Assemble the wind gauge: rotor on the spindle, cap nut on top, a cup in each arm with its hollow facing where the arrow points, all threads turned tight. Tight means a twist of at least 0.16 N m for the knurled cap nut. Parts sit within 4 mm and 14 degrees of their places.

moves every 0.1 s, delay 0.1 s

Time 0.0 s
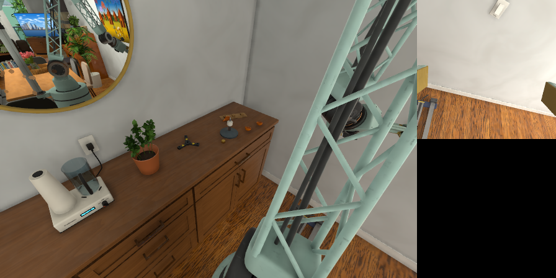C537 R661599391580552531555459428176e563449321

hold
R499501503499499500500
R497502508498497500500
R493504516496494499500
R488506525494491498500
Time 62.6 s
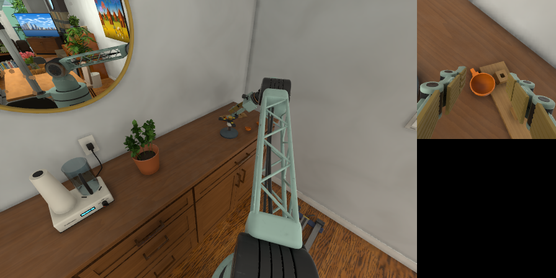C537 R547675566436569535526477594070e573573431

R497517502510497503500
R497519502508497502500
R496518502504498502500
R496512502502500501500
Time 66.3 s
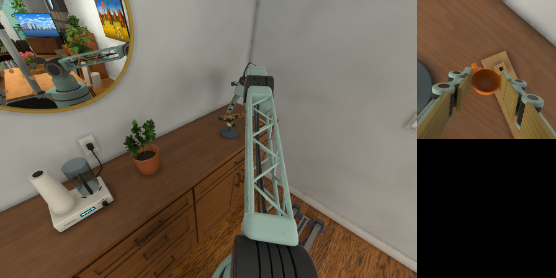C537 R545661567469593519527489596048e556571434

R502481489492512483500
R502484488492512483500
R502485485493512483500
R502487485494513483500
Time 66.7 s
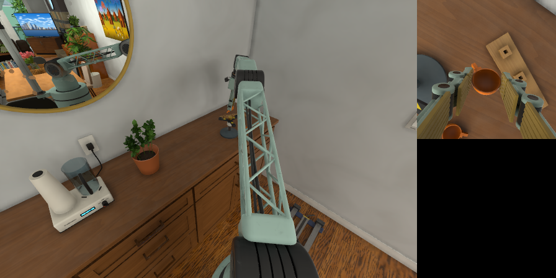C537 R546653563493599513541491591048e545565434

R501488484494513483500
R502487484495513483500
R502489483496512482500
R502490483497512482500
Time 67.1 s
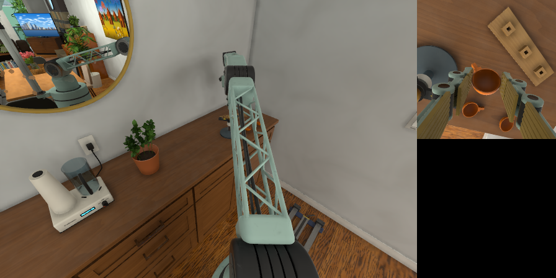C537 R547649556516599506555486583048e534561434

R502491483497512482500
R502491483498512482500
R502492482499512481500
R502492482500511481500
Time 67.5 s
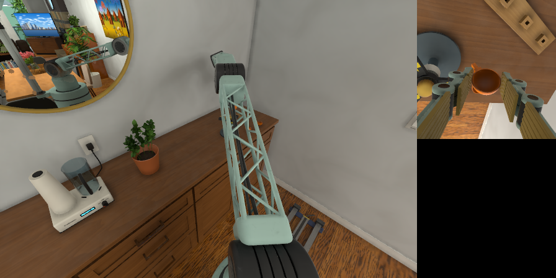C537 R548645550539592499563474573048e523559433

R502494483500511481500
R502497483500510481500
R502500484501509480500
R502503487502508481500
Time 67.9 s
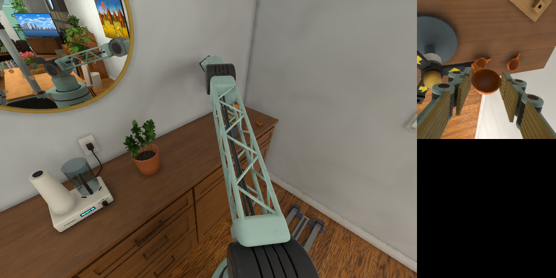C537 R549643543560580493564457563048e514559432

R501504490503507484500
R500505494502505488500
R500504496501503492500
hold
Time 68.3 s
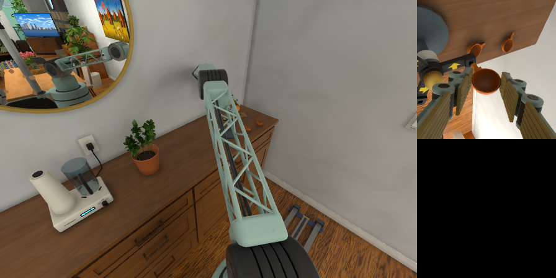C537 R549645539574567491560442556048e506565433

hold
R500500500500500500500
hold
hold
R500501499
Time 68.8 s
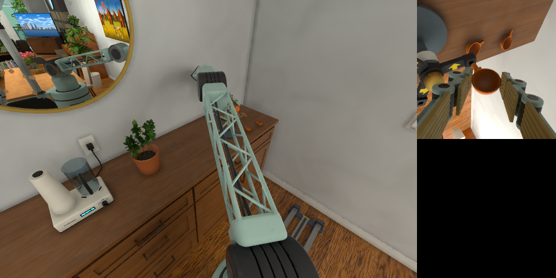C537 R549645539575565490558441555048e505567433

R500503499
R500506499
R500508500
R501508500499500501500
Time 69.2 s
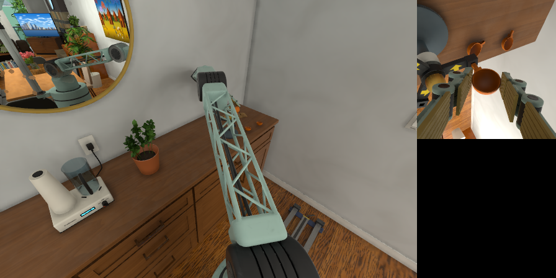C537 R549647539575565490559441555048e505567433

R501508501
R501507501498500502500
R501507501497500503500
R502506501497500503500
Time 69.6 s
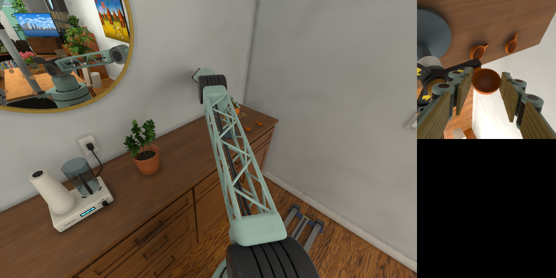C537 R550650539574567489560444557048e506570434

R502505501498500502500
R500502501499500501500
hold
hold
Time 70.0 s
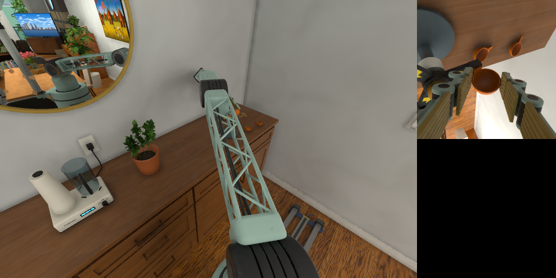C537 R550651539571569487562447558048e507576435

hold
R500500500500500500522
hold
hold
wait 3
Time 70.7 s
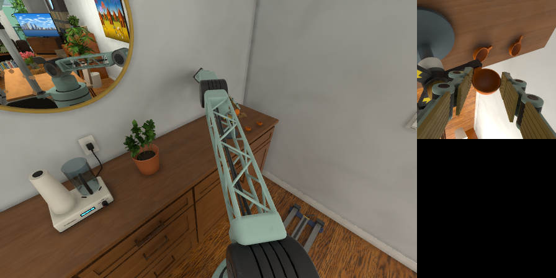C537 R550651539572568487561447558048e507576435

hold
hold
hold
hold
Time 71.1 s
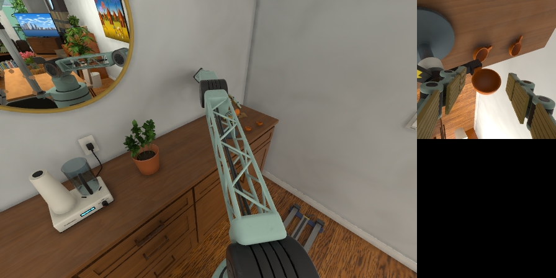C537 R550651539572568487561447558070e507576435

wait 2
R499497500
R498492501500500502500
R497482502501499505500
R498473503502498508500
R504466504504497512500
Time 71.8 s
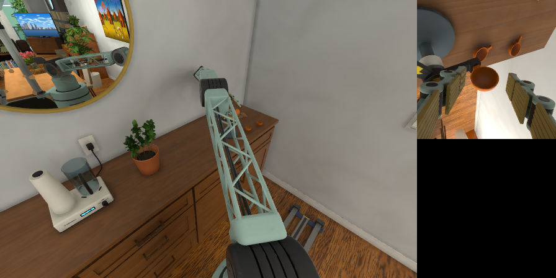C537 R549648540570570487563448558070e508573434

R512466506506498516500
R525470506508500518500
R535478507509501519500
R544488506510502519500
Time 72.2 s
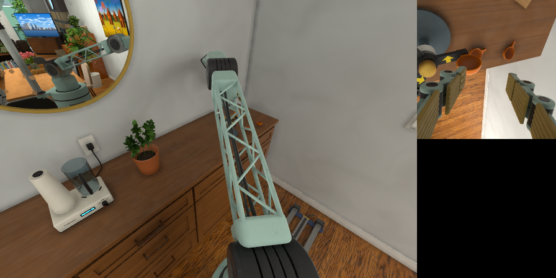C537 R554635542556582495570456557070e517550430

R550496506511504519500
R552505505511505519500
R552512505511505518500
R551520505512506517500
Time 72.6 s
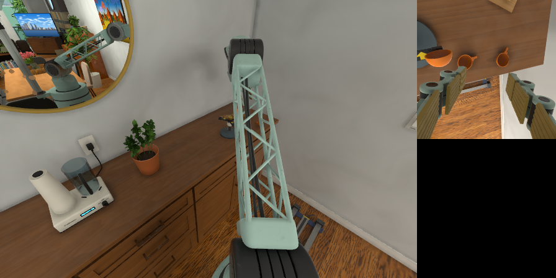C537 R573633544535594504582468547070e538535424

R549526505513507517500
R546534504512508516500
R541539505512509515500
R534545506512510514500
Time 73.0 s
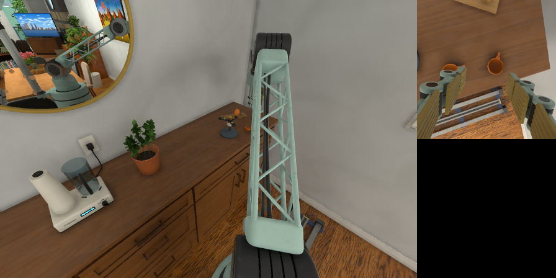C537 R592643546514598516592481535070e559532420

R528548505512510513500
R521548506511509511500
R514542505510509509500
R508532504507507506500
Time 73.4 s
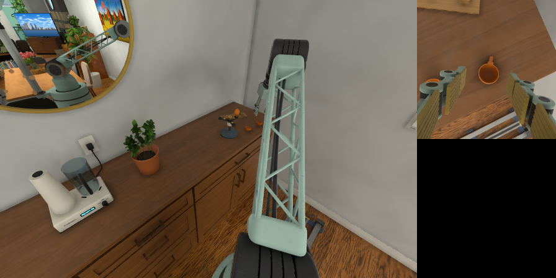C537 R604662549500596529598494519070e573537419

R504522502505504504500
R502510501
hold
R500500500
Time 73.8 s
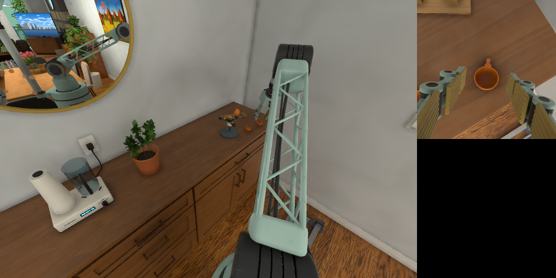C537 R606672550496593536599500512070e578540419

hold
hold
hold
R500504501
R500509502500501500500
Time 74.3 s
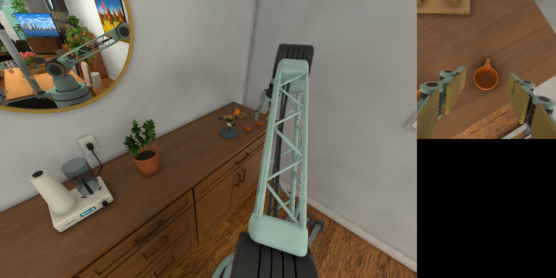C537 R606672550496593536599500513070e578540419

R500517503
R500521504
R500522504500500501500
R500518503
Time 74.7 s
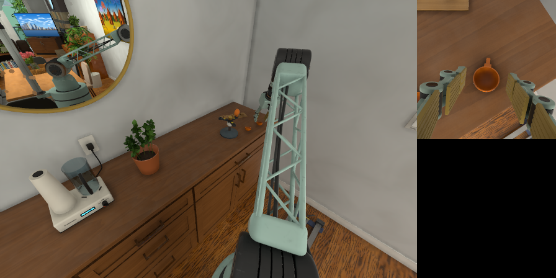C537 R606678551496593536599500512070e578544421

R500512502
R500507502
R500503501
hold
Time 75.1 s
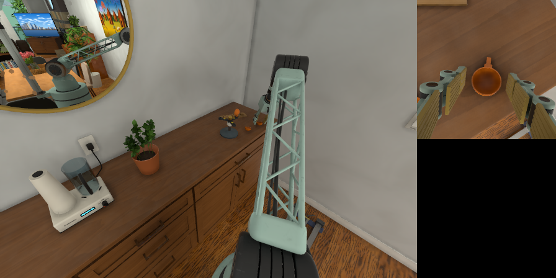C537 R606683552495593536599501512070e579549423

hold
hold
R500500500500500500460
R500500500500500500460
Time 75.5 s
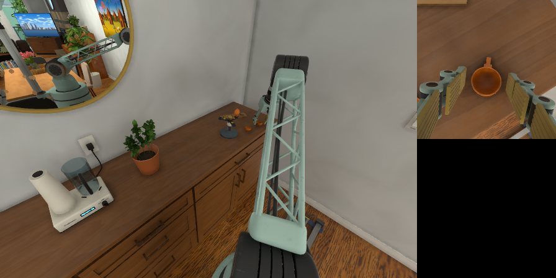C537 R606684552495593536599501512070e579549423

R500500500500500500460
R500500500500500500460
R500500500500500500490
R500500500500500500490
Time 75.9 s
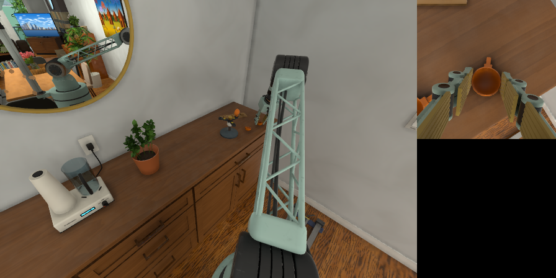C537 R606684552495593536599501512048e579549423

R500500500500500500490
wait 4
R500497500500500499500
R500493500500499498500
R499486499499497495500
R498481499499495493500
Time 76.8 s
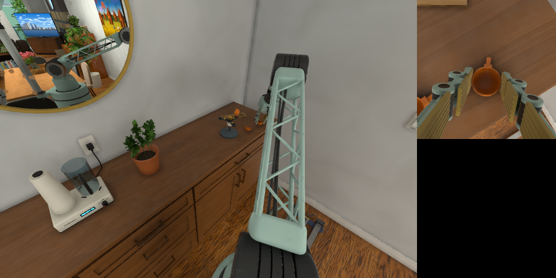C537 R606682552497593536599499513048e578548422

R497476498498492489500
R496473498498489486500
R493471498497488485500
R491471497497488484500
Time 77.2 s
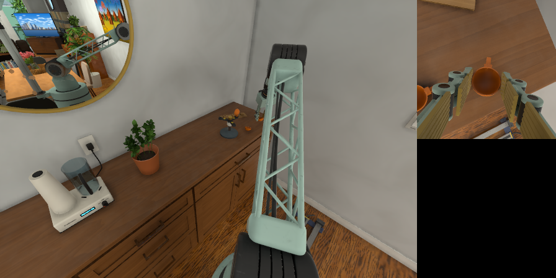C537 R605671552506593535595484526048e573540421

R489473497497488484500
R487473496497487484500
R485474496497487484500
R484476495497487485500
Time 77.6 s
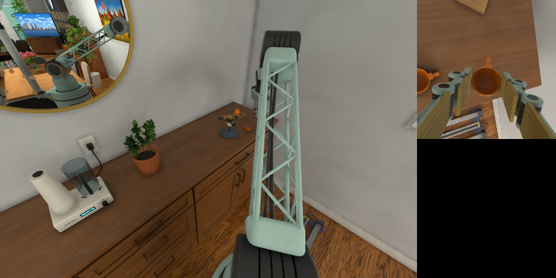C537 R600660550520591535583465544048e563529418

R483477494496487485500
R482478494496487486500
R480479494496487486500
R479480494496486486500
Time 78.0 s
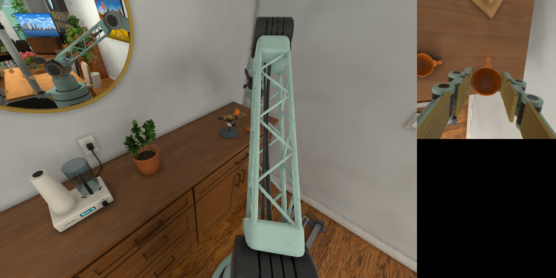C537 R593651547531587537564452560048e553520415

R478481494496486486500
R478482494496486487500
R478484493496486487500
R478485492496486488500
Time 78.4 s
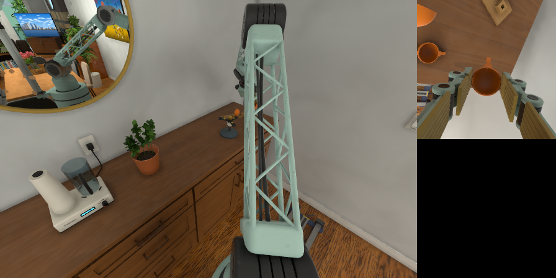C537 R584643545540582541539445574048e543512411

R477485492496486488500
R476486492496485488500
R475487493496485488500
R475489493497485489500
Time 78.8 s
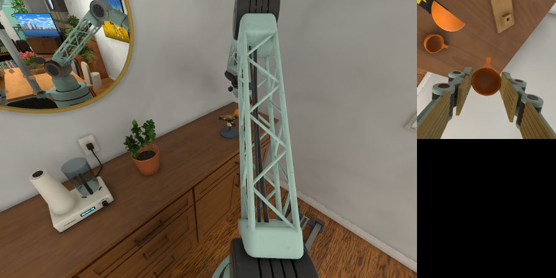C537 R574637542545576546512444582048e535505406

R475489492497485489500
R474490491496485489500
R473491492496484489500
R473492492496484490500
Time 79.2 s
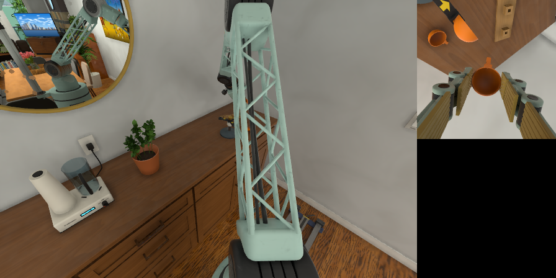C537 R564632538546571554483448584048e529499402

R474494491496484490500
R473495491496484490500
R472496492496484490500
R472497491496484491500
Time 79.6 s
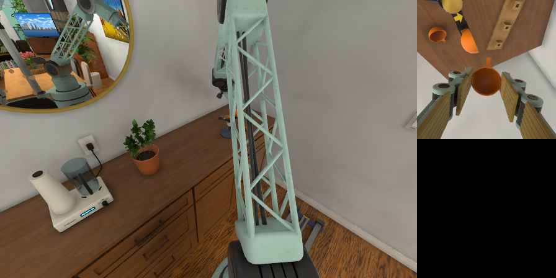C537 R552629535543567561456456579048e523494397

R473499491496484491500
R472500491496483491500
R472503491496483491500
R472505491496483491500
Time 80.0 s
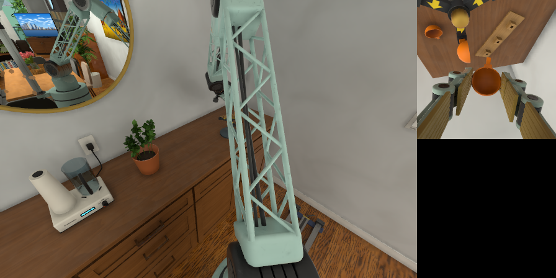C537 R540629531537564567433468567048e519490393

R473509492496483492500
R474512492496483492500
R477517493495483492500
R480520494495483492500
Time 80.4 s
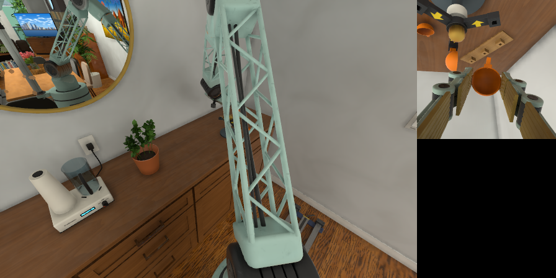C537 R529633527528564572415482550048e516489391

R485522495495485493500
R489522496496487494500
R494518498497490495500
R497512499498493497500
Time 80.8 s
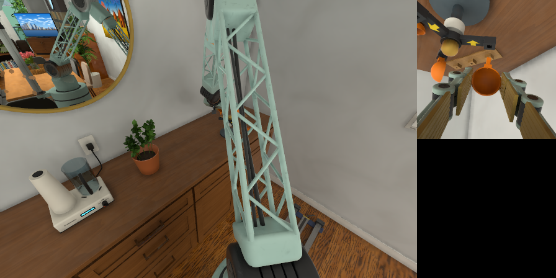C537 R523642525521565573405495532048e515491394

R499505499
hold
hold
hold
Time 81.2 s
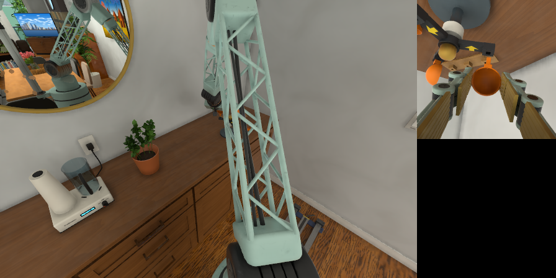C537 R523644525519566573404497528048e516492395

R501501500
R501504499
R502507498
R501508498500500501500
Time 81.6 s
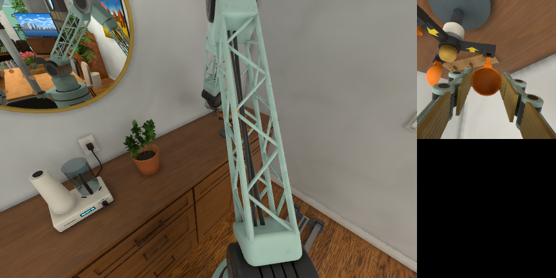C537 R523645525519566573404497528048e516493395

R500509499499500500500
R499510500
R498510500499500497500
R498509500499500495500
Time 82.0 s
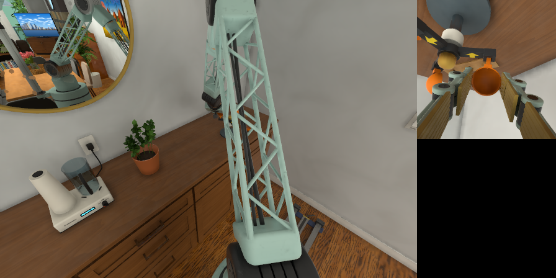C537 R523649524519567572404497528048e516495397

R498507500499500495500
R498505500499500496500
R499502500
R500501500
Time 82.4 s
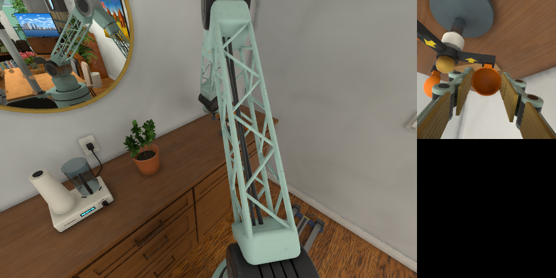C537 R522651524523566571404504528048e513497399

hold
hold
hold
R500501500500500500522
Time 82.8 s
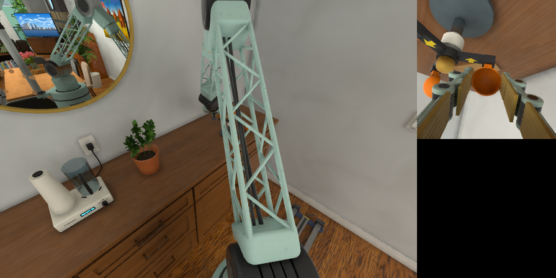C537 R522652524523566571404503528048e513497399

R500500500500500500500
hold
R500500500
hold
